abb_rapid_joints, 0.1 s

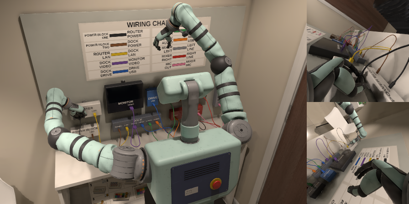R joints 140 42 -63 48 142 -121 2, 523 -81 621, 45 -30 -84, 28 94 -19, 31, tips 13 17 105, 17 61 105, 4 61 105. L joints 78 67 -48 54 149 -101 -60, 619 371 235, 30 0 -96, -1 100 0, 0, tips 18 -31 91, 16 -48 91, 5 -38 53. Torso joints 207. Base. Camera -510 346 921, 82 -30 -48, -34 -94 1
T_ROB_R: MoveAbsJ [140.4,42.4,-62.9,48.4,142.4,-121.1,1.8], vmax, fine, tool0;
T_ROB_R: g_MoveTo 30.7;
T_ROB_R: Set_thumb [12.8,17.4,104.7];
T_ROB_R: Set_index [17.4,60.8,105.4];
T_ROB_R: Set_middle [3.6,60.7,105.0];
T_ROB_L: MoveAbsJ [78.0,67.3,-47.6,54.0,148.5,-101.0,-59.9], vmax, fine, tool0;
T_ROB_L: g_MoveTo 0.0;
T_ROB_L: Set_thumb [17.8,-30.6,91.0];
T_ROB_L: Set_index [15.7,-47.7,91.4];
T_ROB_L: Set_middle [5.4,-37.9,52.6];
Set_torso [207.3];
Set_base [0.0,0.0,0.0];

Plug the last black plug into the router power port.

T_ROB_R: MoveAbsJ [140.4,42.1,-62.9,47.9,142.3,-121.1,1.5], vmax, fine, tool0;
T_ROB_R: Set_thumb [13.0,16.8,104.0];
T_ROB_R: Set_index [17.5,61.2,105.8];
T_ROB_L: MoveAbsJ [78.4,66.7,-47.7,52.6,148.5,-101.5,-60.2], vmax, fine, tool0;
T_ROB_L: Set_thumb [15.9,-48.6,79.9];
T_ROB_L: Set_index [19.7,-28.6,76.3];
T_ROB_L: Set_middle [5.4,-37.9,52.5];
Set_base [0.1,0.0,0.0];
